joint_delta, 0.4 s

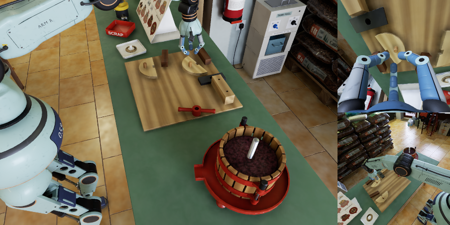R joints -21 67 41 -5 62 -111, 658 253 873, 9 0 -100, -69 72 -6, 24, tips 0 -20 147, 17 10 147, -18 10 147. Torso joints 302. Base. Camera 310 -616 1491, 17 65 -74, 96 -29 -3

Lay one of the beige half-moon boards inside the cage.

R490552445497499504501t500501500i499500500m500500500 B500500500
